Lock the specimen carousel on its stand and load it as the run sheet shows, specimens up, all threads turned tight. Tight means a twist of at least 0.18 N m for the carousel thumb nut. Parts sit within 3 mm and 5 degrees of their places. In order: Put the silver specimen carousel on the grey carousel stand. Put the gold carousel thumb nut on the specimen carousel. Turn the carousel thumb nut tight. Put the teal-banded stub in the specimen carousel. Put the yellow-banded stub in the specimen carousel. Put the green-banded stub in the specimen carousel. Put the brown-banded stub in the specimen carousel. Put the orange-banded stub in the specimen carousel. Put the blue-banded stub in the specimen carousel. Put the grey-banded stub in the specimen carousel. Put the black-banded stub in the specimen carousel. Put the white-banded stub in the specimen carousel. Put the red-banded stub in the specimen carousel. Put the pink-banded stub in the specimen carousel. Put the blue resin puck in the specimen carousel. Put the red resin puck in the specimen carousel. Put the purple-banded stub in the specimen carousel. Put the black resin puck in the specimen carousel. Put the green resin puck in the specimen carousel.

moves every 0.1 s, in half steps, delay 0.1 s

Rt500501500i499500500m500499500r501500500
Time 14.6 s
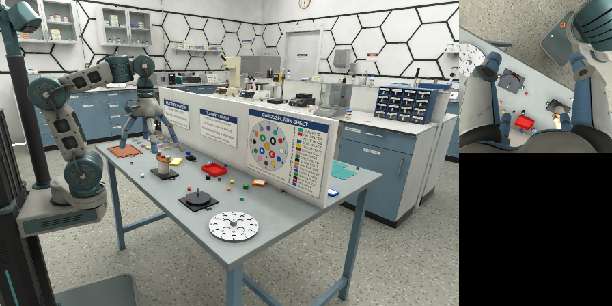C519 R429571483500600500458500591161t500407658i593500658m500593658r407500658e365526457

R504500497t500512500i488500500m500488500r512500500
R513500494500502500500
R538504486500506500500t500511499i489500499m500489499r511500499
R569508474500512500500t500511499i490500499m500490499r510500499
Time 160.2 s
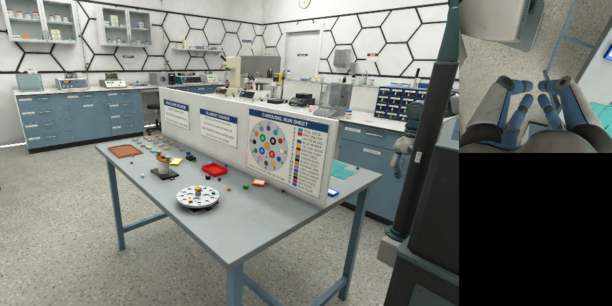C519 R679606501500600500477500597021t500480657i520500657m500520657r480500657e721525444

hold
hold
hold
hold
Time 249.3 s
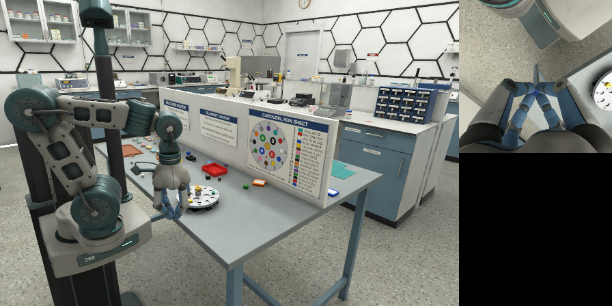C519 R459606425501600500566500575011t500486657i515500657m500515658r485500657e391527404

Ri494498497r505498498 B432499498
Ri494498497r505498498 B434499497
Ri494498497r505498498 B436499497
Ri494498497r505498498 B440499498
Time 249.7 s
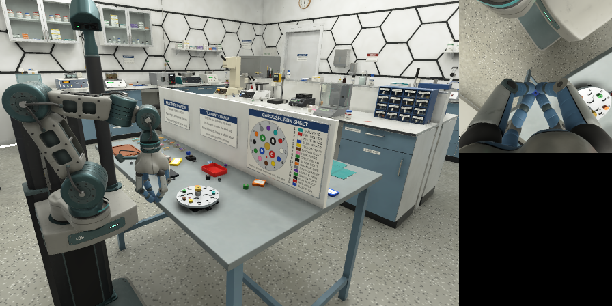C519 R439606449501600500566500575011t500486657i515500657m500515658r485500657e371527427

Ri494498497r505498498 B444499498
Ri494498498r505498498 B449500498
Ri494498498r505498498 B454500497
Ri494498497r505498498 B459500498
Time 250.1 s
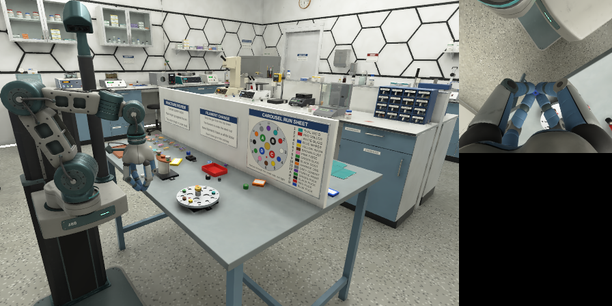C519 R422606468501600500566500575011t500486657i515500657m500515658r485500657e355527446

Ri494498497r505498498 B465500499
Ri494498497r505498498 B471500500
Ri494498497r505498497 B478500500
Ri494498497r505498497 B485500500
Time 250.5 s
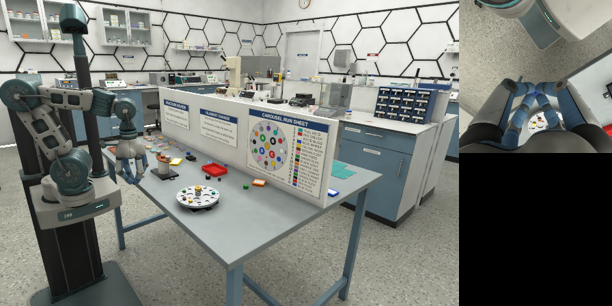C519 R413606479501600500566500575011t500486657i515500657m500515658r485500657e344527458

Ri494498497r505498498 B491500500
Ri494498497r505498498
Ri494498497r505498498
Ri494498497r505498498
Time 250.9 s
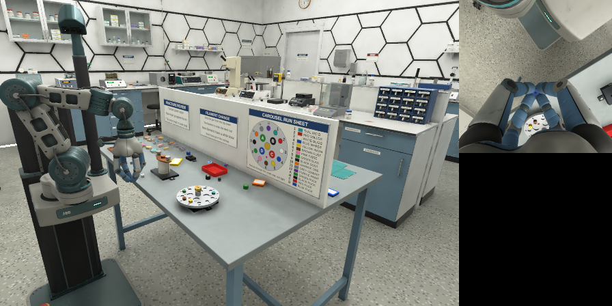C519 R409606483501600500567500574011t500486657i515500657m500515658r485500657e341527461

Ri494498497r505498498
Ri494498497r505498498
Ri494498497r505498497
Ri494498497r505498497
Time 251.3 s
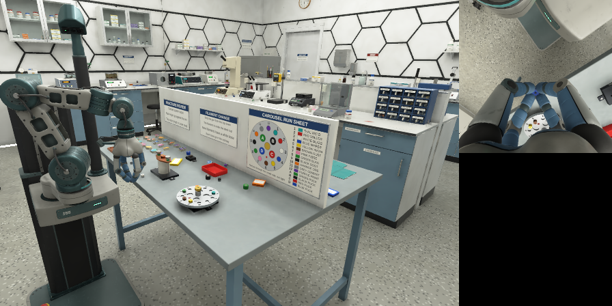C519 R409606483501600500567500575011t500486657i515500657m500515658r485500657e341527461

Ri494498497r505498497
Ri494498497r505498498
Ri494498497r505498498
Rt500505498i494498497r505498498
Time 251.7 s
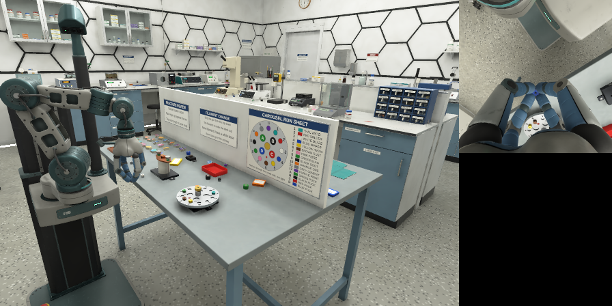C519 R409606483501600500566500575010t500486657i515500657m500515658r485500656e341527461

R506500499i494498497r505498498
R514500500i494498497r505498498
R538500498i494498497r505498498
R566500497i494498498r505498498
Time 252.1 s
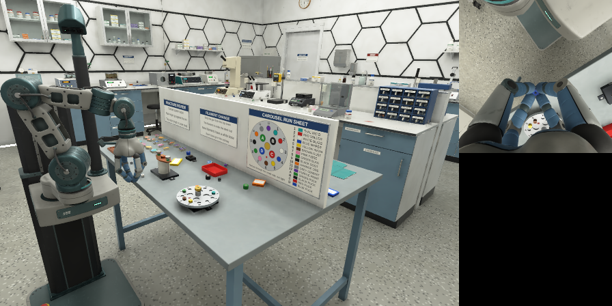C519 R411606483500600500567500575010t500486658i515500657m500515658r485500657e343527462

R595500496i494498498r505498498
R613500495i493498497m500491496r506498497
R621500496500502498500t500506497i492498496m500490495r507498497
R625502496i491498495m500489494r508498496
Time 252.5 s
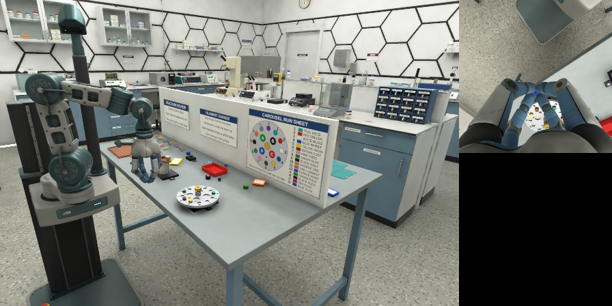C519 R429606482500600500566500575010t500486658i515500658m500515658r485500657e360523468

R625504496500502498500i492498496r508498496
R623510496i492498496r508498496
R617530495i492498496r507498496
R607554496i492498496r507498496
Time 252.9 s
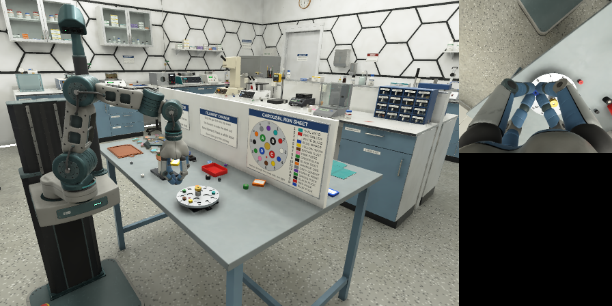C519 R452607481499600500567500574010t500486657i515500657m500515657r486500657e385526473

R583568496i492498496r507498496
R553572499i492498496m500490495r507498497
R524554500i492498496r507498497
R508532501i492498496r507498497
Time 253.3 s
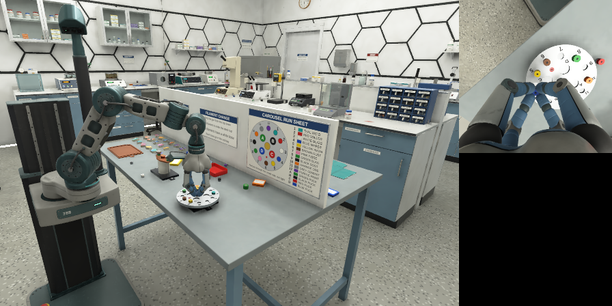C519 R472620480499600500567500574010t500486657i515500657m500515657r486500656e404534476

R500512500t500505498i493498497m500491496r506498498
Rt500504498i494498497m500493496r505498498
Rt500505498i494498498r505498498
Ri494498497r505498497
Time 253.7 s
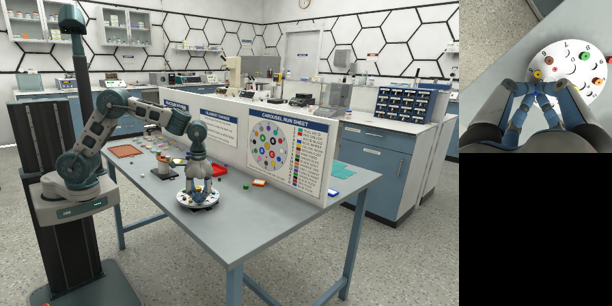C519 R473625480500600500567500574010t500486658i515500657m500515658r485500657e405535476

R500500500i494498498r505498498
Ri494498497m500492497r505498498
Ri494498497r505498498
Ri494498497r505498498
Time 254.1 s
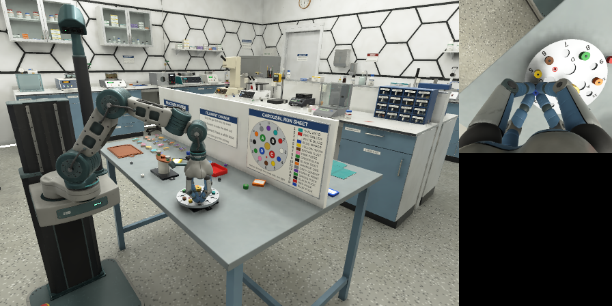C519 R474625480500600500567500574011t500486658i515500658m500515657r485500657e405535476

Ri494498497r505498497
R500502500i494498497r505498497
R500504500i494498497r505498497
R498508500i494498497r505498498
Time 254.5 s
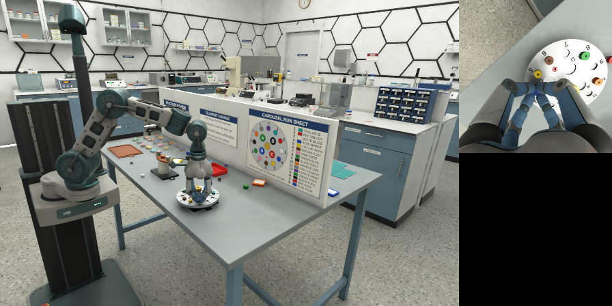C519 R474625480501600500567500574010t500486658i515500658m500515658r485500657e405535476

R498510500i494498497r505498498
R500510500i494498497r505498498
R500500500i493498496r506498497
Ri493498496m500491495r506498497
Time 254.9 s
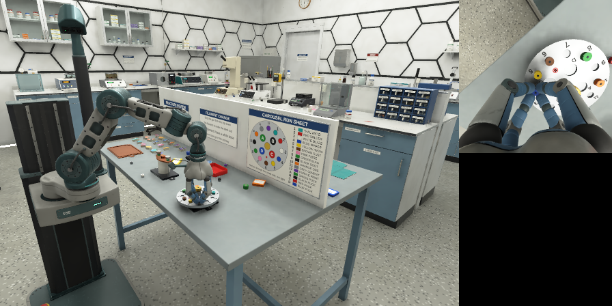C519 R473626480501600500567499574010t500486658i515500657m500515658r485500657e406535476

R500500500t500506497i493498496r506498497
Ri493498497r506498497
Ri493498497m500491496r506498497
Rt500505497i493498497r506498497
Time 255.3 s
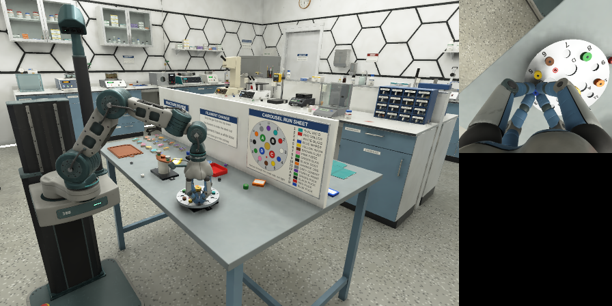C519 R473626480500600500567500574010t500486658i515500657m500515657r486500657e406535476

Rt500504498i494498498m500493497r504498498
Ri494498497r504498498
Rt500505497i494498497r504498498
R500502500i494498497r505498498
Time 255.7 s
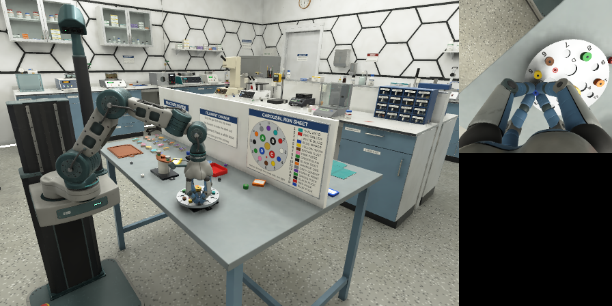C519 R473626480500600500567500574011t500486657i515500657m500515658r485500657e406535476

Rt500505498i494498498r505498498
Ri494498497r505498498
Ri494498497r505498498
Rt500506497i493498496m500491495r506498497
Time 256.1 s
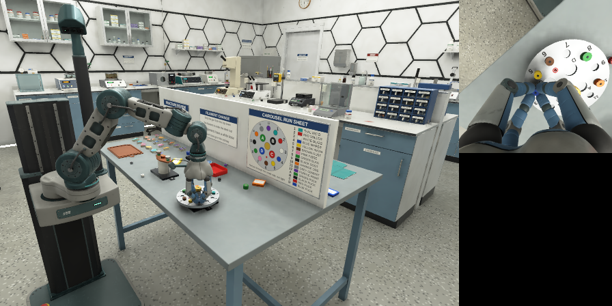C519 R473626480501600500567500574011t500486657i515500657m500515658r485500657e406535476

R500498500t500507497i492498496m500490495r507498497
Ri492498496r508498496
R500496500t500505498i495498498m500493497r505498498
R500494500t500504498i495498498r504498498
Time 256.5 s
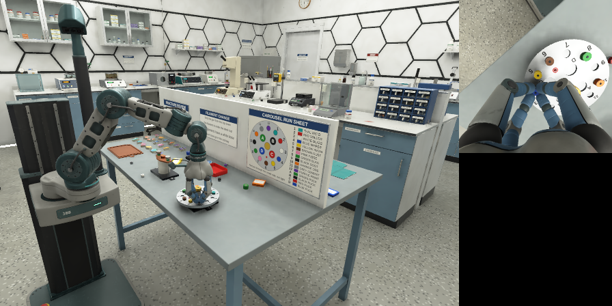C519 R473626480500600500567500574010t500486658i515500657m500515657r486500657e406535476

Rt500505498i494498498r504498498
Ri494498497r505498498
Ri494498497r505498498
Rt500505497i494498497r505498498
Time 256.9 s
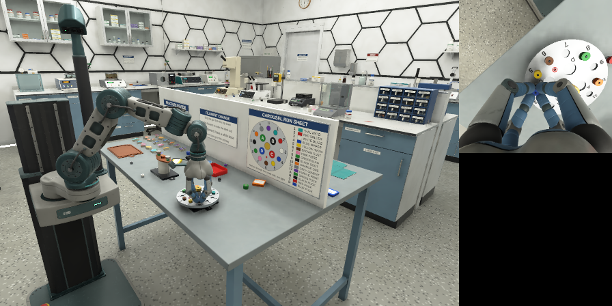C519 R473625480501600500567500574011t500486658i515500658m500515658r485500657e405535476

Ri494498497r505498497
Ri494498497r505498497
Ri494498498r505498498
Ri494498498m500492496r505498498
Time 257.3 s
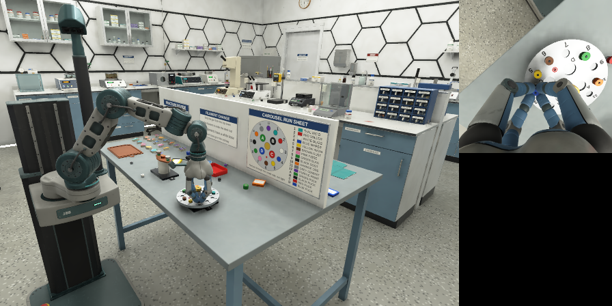C519 R473625480500600500567500574011t500486657i515500657m500515658r485500657e405535476

Ri494498497r505498498
Ri494498497r505498498
Ri494498497r505498498
Ri494498497r505498498
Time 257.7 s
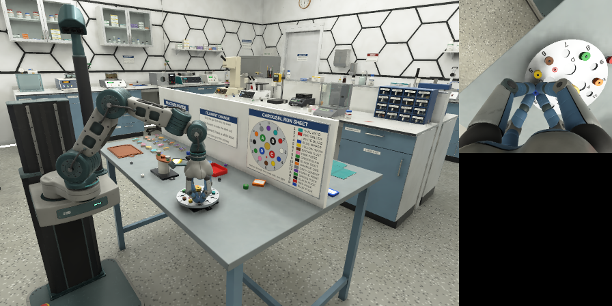C519 R473625480500600500567500574010t500486657i515500658m500515658r485500657e405535476

R500502500i494498497r505498498
R500504498t500505498i494498497r505498497
R498508498i494498497r505498497
R498510500i494498497r505498498
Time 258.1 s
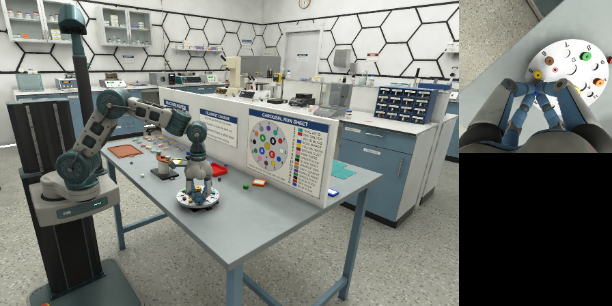C519 R473625480500600500567500574010t500486657i515500657m500515658r485500657e405535476

R500510500i494498497r505498498
R500500500i493498497m500491496r506498498
Ri493498497r506498497
Rt500506497i493498497r506498497
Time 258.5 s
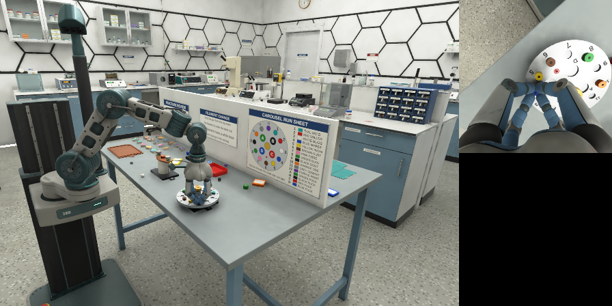C519 R473626479500600500568500574010t500486657i515500657m500515658r485500657e406535476

R500498502i493498497r506498497
Ri493498496r506498497
Rt500505498i493498497r506498497
Rt500504498i494498497m500493496r505498497
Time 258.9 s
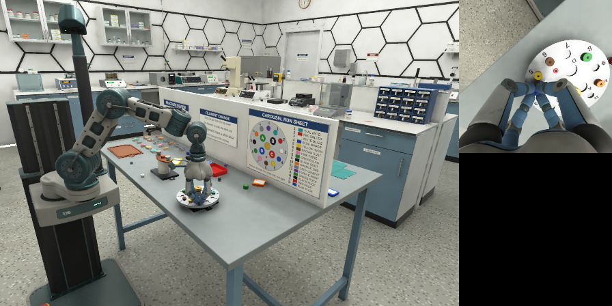C519 R473626479500600500567500574010t500486657i515500657m500515658r486500657e405535476

Ri494498497r505498497
R500502500t500505498i494498498r505498498
Ri494498497m500493497r505498498
Ri494498497r505498498
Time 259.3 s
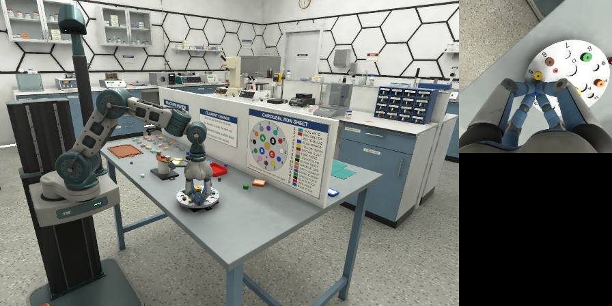C519 R473626479500600500567500574010t500486657i515500658m500515657r485500657e405535476

Rt500506497i493498496m500491496r506498497
Ri492498496m500490495r507498496
Ri492498496r508498496
R500498500i492498496r508498496
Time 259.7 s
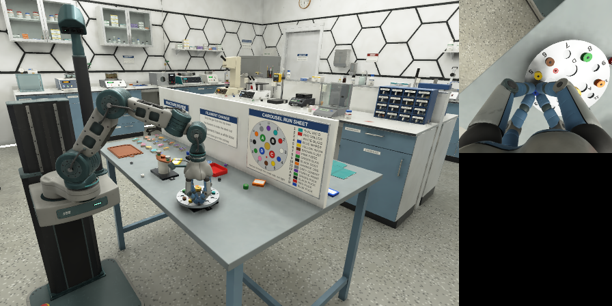C519 R473626479500600500567500574010t500486657i515500657m500515657r486500657e405535476

R502496500i492498496r507498497
R500496500t500504498i494498497m500493497r505498498
R500496500500502500500i495498497r505498498
Rt500505498i494498498r505498498
